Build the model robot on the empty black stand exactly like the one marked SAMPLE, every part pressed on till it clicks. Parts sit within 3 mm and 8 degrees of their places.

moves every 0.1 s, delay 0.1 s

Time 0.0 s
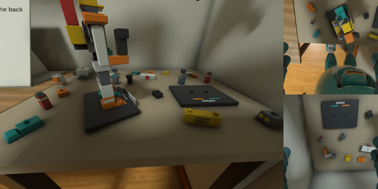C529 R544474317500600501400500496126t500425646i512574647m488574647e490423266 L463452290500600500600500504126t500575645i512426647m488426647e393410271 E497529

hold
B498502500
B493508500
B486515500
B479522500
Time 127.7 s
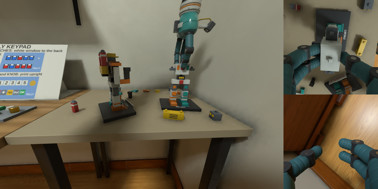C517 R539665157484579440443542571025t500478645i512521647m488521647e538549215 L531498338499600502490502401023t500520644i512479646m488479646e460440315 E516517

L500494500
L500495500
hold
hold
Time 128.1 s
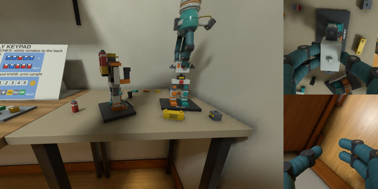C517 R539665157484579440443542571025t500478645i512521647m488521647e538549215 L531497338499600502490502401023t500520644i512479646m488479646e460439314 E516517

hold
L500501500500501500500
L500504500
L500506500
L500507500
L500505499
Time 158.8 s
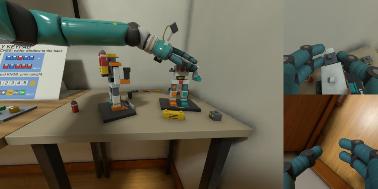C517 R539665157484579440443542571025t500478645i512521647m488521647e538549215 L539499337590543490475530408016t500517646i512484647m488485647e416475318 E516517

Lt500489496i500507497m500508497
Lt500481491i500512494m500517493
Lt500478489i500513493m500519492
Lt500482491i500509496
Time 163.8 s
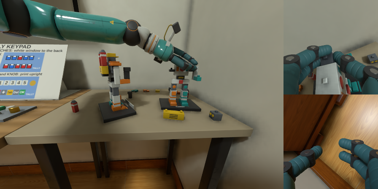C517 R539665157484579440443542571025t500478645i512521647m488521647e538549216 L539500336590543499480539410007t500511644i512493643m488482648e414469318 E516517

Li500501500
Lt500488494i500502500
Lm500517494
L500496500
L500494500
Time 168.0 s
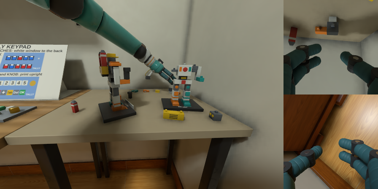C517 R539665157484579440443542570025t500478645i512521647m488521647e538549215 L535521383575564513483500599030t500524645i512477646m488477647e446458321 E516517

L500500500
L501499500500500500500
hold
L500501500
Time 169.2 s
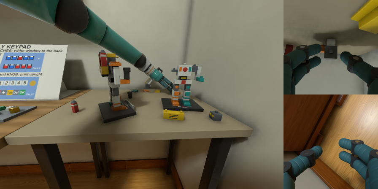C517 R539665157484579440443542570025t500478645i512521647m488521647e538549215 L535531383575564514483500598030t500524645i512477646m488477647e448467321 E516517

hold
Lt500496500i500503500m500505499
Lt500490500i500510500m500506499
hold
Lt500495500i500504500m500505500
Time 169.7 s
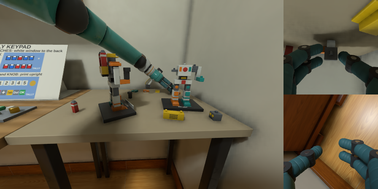C517 R539665157484579440443542571025t500478645i512521647m488521647e538549215 L536531383575564514483500598018t500517646i512483647m488481646e448467321 E516517

Lt500501500i500499500
Lm500504501
Lt500495499i500504499m500501500
Lt500489496i500508498m500504498
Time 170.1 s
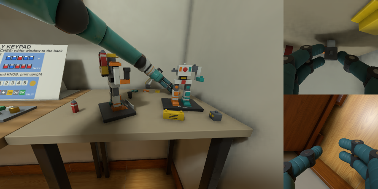C517 R539665157484579440443542571025t500478645i512521647m488521647e538549215 L536531383575564514483500598018t500519646i512482647m488484647e448466321 E516517

Lt500485494i500511496m500507496
Li500511496m500509496
hold
Li500511496
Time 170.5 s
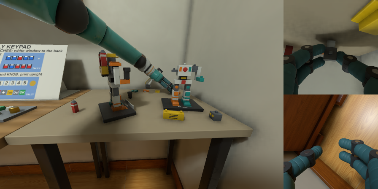C517 R539665157484579440443542571025t500478645i512521647m488521647e538549215 L536531383575564514483500598014t500515645i512484646m488484646e448466321 E516517

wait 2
L500493500
L500485500503502501500
L500480500512511503500
L500481498522520505500
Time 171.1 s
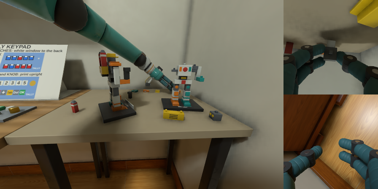C517 R539665157484579440443542571025t500478645i512521647m488521647e538549215 L535527383575565514486495599014t500515645i512484646m488484646e447463321 E516517

L499482497529527507500
L498483496533531508500
L498483494534533507500e494489500
L497484492535534507500e491489500
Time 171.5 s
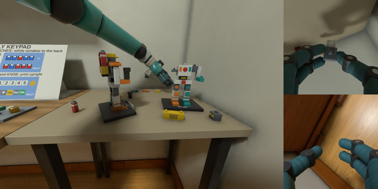C517 R539665157484579440443542570025t500478645i512521647m488521647e538549215 L535519382574566512529453583014t500515645i512484646m488484646e444458321 E516517

L496487490535533507500
L495490487534533507500
L494493486533534507500
L494496485533535507500
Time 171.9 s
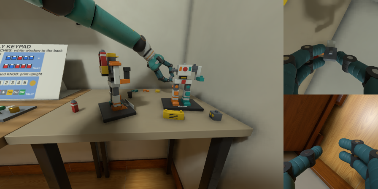C517 R539665157484579440443542571025t500478645i512521647m488521647e538549216 L533514377572569510565428525014t500515645i512484646m488484646e437455321 E516517

L493499484533535506500
L494501484533535505500
L494504485534535505500
L494506485533535506500
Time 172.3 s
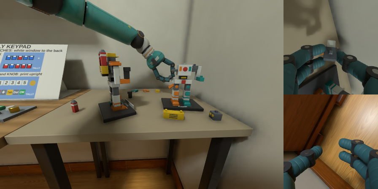C517 R539665157484579440443542571025t500478645i512521647m488521647e538549216 L530513370570571507565440454014t500515645i512484646m488484646e430456321 E516517

L495508487532535506500e491504499
L495511489530534505500e493507500
L497512492526530504500e495510500
L498513495520524503500e497511500
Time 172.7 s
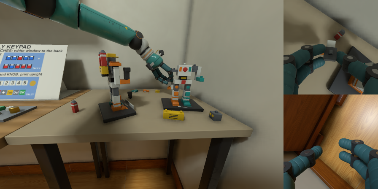C517 R539665157484579440443542570025t500478645i512521647m488521647e538549216 L528518364568573505530479407014t500515645i512484646m488484646e427459321 E516517

L500511498514517502500
L499513498509510501500
L500507499505505500500
hold
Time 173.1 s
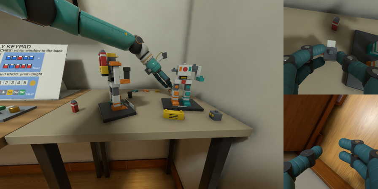C517 R539665157484579440443542571025t500478645i512521647m488521647e538549216 L527523363567574504509498400014t500515645i512484646m488484646e427463321 E516517

hold
hold
L500503500499499499500
L500507500499499498500
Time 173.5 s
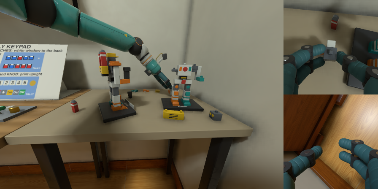C517 R539665157484579440443542571025t500478645i512521647m488521647e538549216 L527523363568573504508498400014t500515645i512484646m488484646e427463321 E516517

L500508500
L500506500500500499500t500489496i500512496
L500504500
L500503500
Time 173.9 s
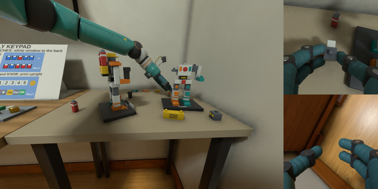C517 R539665157484579440443542571025t500478645i512521647m488521647e538549216 L527526363569572504509498400014t500515645i512484646m488484646e426465321 E516517

hold
hold
hold
Lt500494498i500506498m500504499
Lt500499500i500501500m500501500
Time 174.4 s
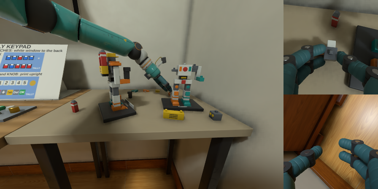C517 R539665157484579440443542571025t500478645i512521647m488521647e538549216 L527527363569572504509498400014t500516645i512484646m488484646e426466321 E516517

Lt500501500i500498500m500498500
Lt500503500i500497500m500497500
Lt500504500i500496500m500496500
Lt500506500i500495500m500494500
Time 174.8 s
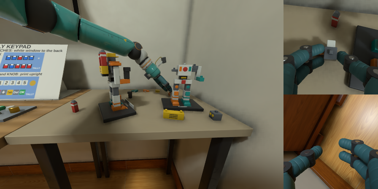C517 R539665157484579440443542571025t500478645i512521647m488521647e538549216 L527527363569572504509498400020t500519646i512481647m488481646e426466321 E516517

Lt500505500m500496500
hold
hold
Lt500501500
L500497500
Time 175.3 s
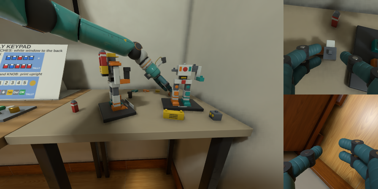C517 R539665157484579440443542571025t500478645i512521647m488521647e538549216 L527527363569572504509498400029t500524646i512477647m488477646e426466321 E516517

L500491500
L501487500500501505500
L502488500501503513500
L503490500501504520500
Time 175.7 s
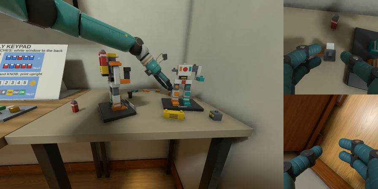C517 R539665157484579440443542571025t500478645i512521647m488521647e538549216 L528522363562578503507499400030t500524646i512477647m488477646e430461321 E516517

L504489501501505526500
L505489501502506528500t500499500
L507490501501506528500
L507492501500505526500
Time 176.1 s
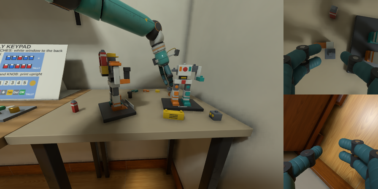C517 R539665157484579440443542571025t500478645i512521647m488521647e538549216 L528519364532595501499502400029t500524646i512477647m488477646e446453321 E516517

L507494500500505522500
L506496500500504517500
L505497500500502511500
L504497499500501506500
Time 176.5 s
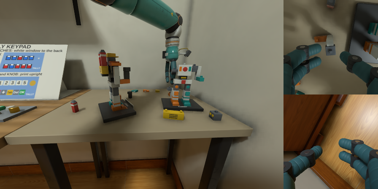C517 R539665157484579440443542571025t500478645i512521647m488521647e538549216 L531516364504600500492500400029t500523646i512477647m488477646e472454314 E516517

L501499499500501503500
hold
hold
hold
L501500500
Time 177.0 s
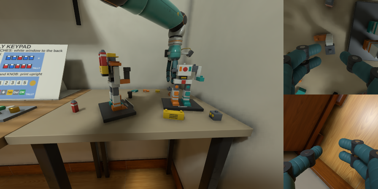C517 R539665157484579440443542571025t500478645i512521647m488521647e538549216 L531516364500600500491500400029t500523646i512477647m488477646e479456310 E516517

L501501500
L501508500500498500500
L500515501500497500500
L500518501
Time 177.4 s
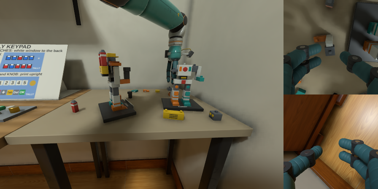C517 R539665157484579440443542571025t500478645i512521647m488521647e538549216 L531518364500600500493500400029t500523646i512477647m488477646e480458310 E516517

L500518501500499500500
L501515500500499500500
L501510500
L500505500
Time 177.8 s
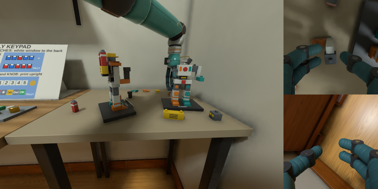C517 R539665157484579440443542571025t500478645i512521647m488521647e538549216 L532525364499600499495499400029t500523646i512477647m488477646e481462309 E516517

hold
hold
Lt500495500i500505500m500503501
Li500510500m500511501
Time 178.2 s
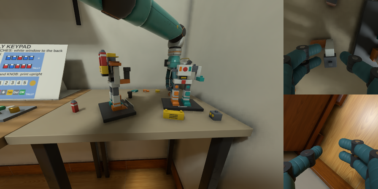C517 R539665157484579440443542571025t500478645i512521647m488521647e538549216 L531526364499600500495500400029t500523646i512477647m488477646e481462310 E516517

Lt500495500i500505500m500510500
Lt500495500i500506500m500506500
Lt500497500i500504500m500504500
Lt500490496i500508497m500508497
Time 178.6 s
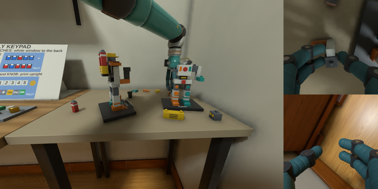C517 R539665157484579440443542571025t500478645i512521647m488521647e538549216 L531526364499600500495500400017t500519646i512484647m488485647e481462310 E516517

Lt500481491i500515494m500516493
Lt500477488i500517492m500519491
Lt500480490i500515493m500517492
Lt500480491i500516494m500518493
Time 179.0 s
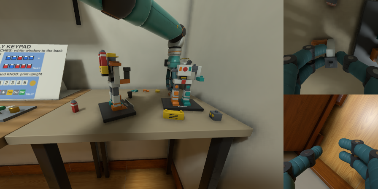C517 R539665157484579440443542571025t500478645i512521647m488521647e538549216 L531526364499600500495500400013t500516645i512486646m488486647e481462310 E516517

Li500516493m500518492
Lt500479490m500519492
hold
L500499500
L500492500
L500484500
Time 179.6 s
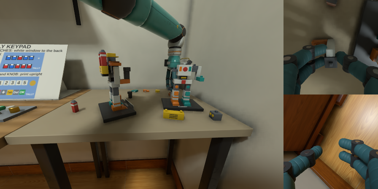C517 R539665157484579440443542571025t500478645i512521647m488521647e538549216 L531526364499600500495500400012t500516645i512486646m488486647e481462310 E516517

L500472500
L500463499500496500500
L499464497500479500500
L497470495499462500500
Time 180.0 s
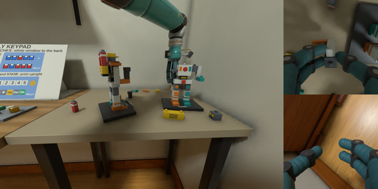C517 R539665157484579440443542571025t500478645i512521647m488521647e538549216 L531512364500600500502500400012t500516645i512486646m488486647e480454309 E516517

L496477493499455500500
L496480491499453500500
L495482490499452500500e485477503
L495483489499452501500
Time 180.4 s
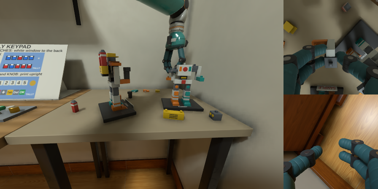C517 R539665157484579440443542570025t500478645i512521647m488521647e538549216 L530502360500600499565499424012t500516645i512486646m488486647e474444311 E516517

L495484488499452501500
L495485487499452500500
L494485486499452500500
L494485486499452501500
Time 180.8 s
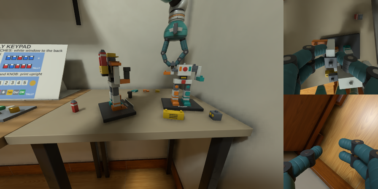C517 R539665157484579440443542570025t500478645i512521647m488521647e538549216 L527495355500600498599499486012t500516645i512486646m488486647e467435311 E516517

L494486486499452501500e489478495
L494487485499452501500
L494487485499452501500
L493488485499453501500
